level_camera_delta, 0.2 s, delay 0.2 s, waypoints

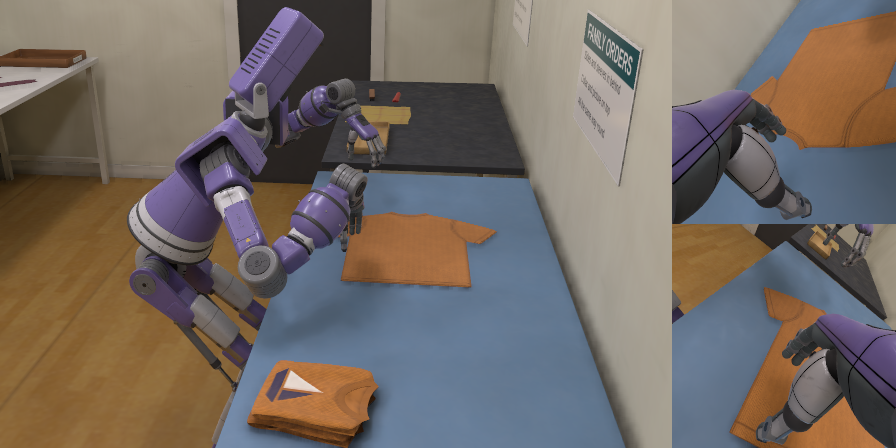R 24 815 1674, 0 100 0, 11 0 99, 81, tips 15 -1 125, 21 96 125, 4 94 125, -12 93 122. L 81 764 2119, 0 100 1, -75 0 66, 79, tips 15 0 125, 21 -94 125, 4 -94 125, -12 -93 122. Base. Camera 1720, 0 42 91, 100 0 0

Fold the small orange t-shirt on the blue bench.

R500513501500500500486t500507500i500493500m500491500r500494500 L471529452499534501474t500478500i500514501m500509500r500506500 B499500500
